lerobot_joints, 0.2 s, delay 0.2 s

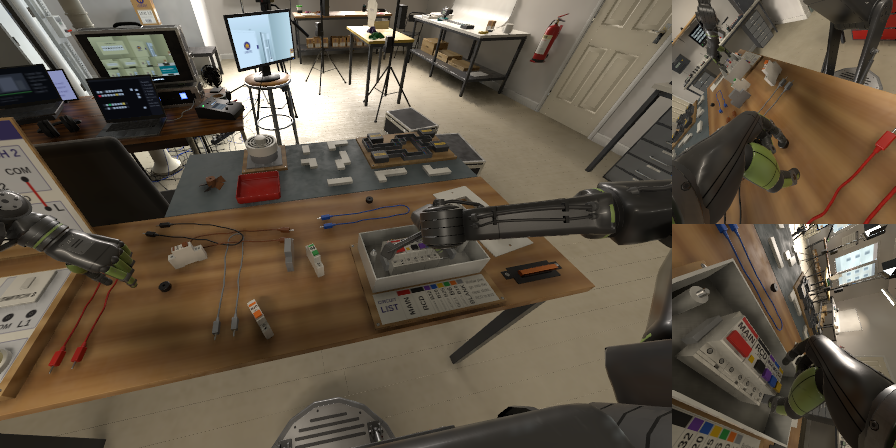R joints 101 58 -120 127 35 -84 68, 450 -312 98, 3 -51 -86, 100 3 1, 36, tips 13 12 124, 16 81 126, 7 45 64, -10 43 57, -22 41 51. L joints 59 57 -50 58 104 -104 -105, 456 430 76, 0 1 -100, 25 97 1, 28, tips 15 -17 124, 15 -77 125, 6 -44 74, -10 -40 66, -21 -39 60. Torso joints 444. Camera 102 -12 563, 68 -11 -73, -16 -99 0
{"right_j1.pos": 100.6, "right_j2.pos": 57.9, "right_j3.pos": -119.9, "right_j4.pos": 127.0, "right_j5.pos": 35.2, "right_j6.pos": -84.3, "right_j7.pos": 68.0, "right_grip.pos": 38, "right_thumb_x.pos": 13.2, "right_thumb_y.pos": 11.7, "right_thumb_z.pos": 124.1, "right_index_x.pos": 15.6, "right_index_y.pos": 81.1, "right_index_z.pos": 125.9, "right_middle_x.pos": 6.5, "right_middle_y.pos": 44.6, "right_middle_z.pos": 64.3, "right_ring_x.pos": -9.9, "right_ring_y.pos": 42.5, "right_ring_z.pos": 56.7, "right_little_x.pos": -21.9, "right_little_y.pos": 41.0, "right_little_z.pos": 51.4, "left_j1.pos": 59.0, "left_j2.pos": 57.3, "left_j3.pos": -49.8, "left_j4.pos": 57.9, "left_j5.pos": 104.4, "left_j6.pos": -103.6, "left_j7.pos": -105.0, "left_grip.pos": 30, "left_thumb_x.pos": 15.4, "left_thumb_y.pos": -16.9, "left_thumb_z.pos": 124.3, "left_index_x.pos": 15.4, "left_index_y.pos": -76.9, "left_index_z.pos": 125.3, "left_middle_x.pos": 6.0, "left_middle_y.pos": -43.7, "left_middle_z.pos": 74.4, "left_ring_x.pos": -9.7, "left_ring_y.pos": -40.4, "left_ring_z.pos": 66.4, "left_little_x.pos": -20.9, "left_little_y.pos": -38.8, "left_little_z.pos": 60.0, "t1.pos": 443.7}

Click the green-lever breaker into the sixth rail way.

{"right_j1.pos": 106.1, "right_j2.pos": 47.3, "right_j3.pos": -114.8, "right_j4.pos": 124.2, "right_j5.pos": 46.9, "right_j6.pos": -88.2, "right_j7.pos": 66.9, "right_grip.pos": 46, "right_thumb_x.pos": 14.9, "right_thumb_y.pos": 6.8, "right_thumb_z.pos": 124.2, "right_index_x.pos": 15.5, "right_index_y.pos": 87.0, "right_index_z.pos": 125.3, "right_middle_x.pos": 6.5, "right_middle_y.pos": 43.7, "right_middle_z.pos": 73.5, "right_ring_x.pos": -9.9, "right_ring_y.pos": 41.5, "right_ring_z.pos": 64.3, "right_little_x.pos": -20.9, "right_little_y.pos": 39.4, "right_little_z.pos": 56.0, "left_j1.pos": 59.2, "left_j2.pos": 57.2, "left_j3.pos": -49.8, "left_j4.pos": 57.7, "left_j5.pos": 104.4, "left_j6.pos": -103.8, "left_j7.pos": -105.0, "left_grip.pos": 30, "left_thumb_x.pos": 15.4, "left_thumb_y.pos": -16.8, "left_thumb_z.pos": 124.3, "left_index_x.pos": 15.4, "left_index_y.pos": -77.1, "left_index_z.pos": 125.3, "left_middle_x.pos": 6.0, "left_middle_y.pos": -43.7, "left_middle_z.pos": 74.5, "left_ring_x.pos": -9.7, "left_ring_y.pos": -40.5, "left_ring_z.pos": 66.4, "left_little_x.pos": -20.7, "left_little_y.pos": -38.8, "left_little_z.pos": 60.0, "t1.pos": 442.2}
